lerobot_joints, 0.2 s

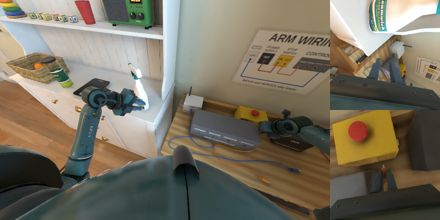R joints 29 65 -46 83 58 -51 30, 502 -484 64, 42 -8 -91, -22 -98 -2, 11. L joints 10 18 0 126 -136 91 61, 458 176 225, 54 -47 -69, 39 -59 71, 26. Torso joints 486. Base. Camera 107 10 611, 66 9 -75, 13 -99 0
{"right_j1.pos": 28.9, "right_j2.pos": 65.3, "right_j3.pos": -45.9, "right_j4.pos": 83.0, "right_j5.pos": 57.8, "right_j6.pos": -51.1, "right_j7.pos": 29.8, "right_grip.pos": 10, "left_j1.pos": 10.2, "left_j2.pos": 17.9, "left_j3.pos": -0.1, "left_j4.pos": 126.1, "left_j5.pos": -136.4, "left_j6.pos": 91.0, "left_j7.pos": 60.8, "left_grip.pos": 23, "t1.pos": 485.5, "forward.pos": 0.0, "left.pos": 0.0, "turn_left.pos": 0.0}

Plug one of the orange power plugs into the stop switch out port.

{"right_j1.pos": 29.1, "right_j2.pos": 63.7, "right_j3.pos": -46.2, "right_j4.pos": 80.5, "right_j5.pos": 57.6, "right_j6.pos": -49.9, "right_j7.pos": 28.2, "right_grip.pos": 0, "left_j1.pos": 10.2, "left_j2.pos": 17.9, "left_j3.pos": -0.1, "left_j4.pos": 126.1, "left_j5.pos": -136.4, "left_j6.pos": 91.0, "left_j7.pos": 60.8, "left_grip.pos": 23, "t1.pos": 485.6, "forward.pos": 0.0, "left.pos": 0.0, "turn_left.pos": 0.0}
